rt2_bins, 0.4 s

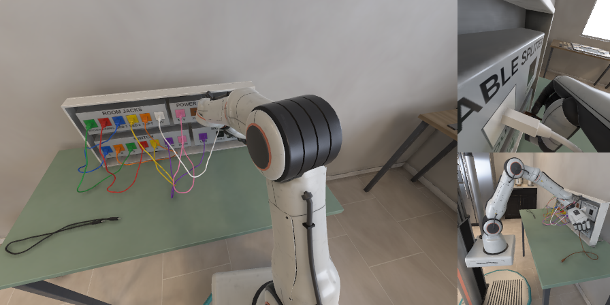R 711 39 94, 42 4 -91, 12 -99 1, 0, tips 25 52 155, 26 79 157, 10 65 89, -14 61 79, -32 59 72. Base. Camera 23 149 660, 71 -7 -70, -10 -100 0

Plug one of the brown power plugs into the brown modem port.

0 128 128 128 128 128 128 237 128 123 128 127 135 128 128 127 134 128 127 130 129 124 132 128 128 128
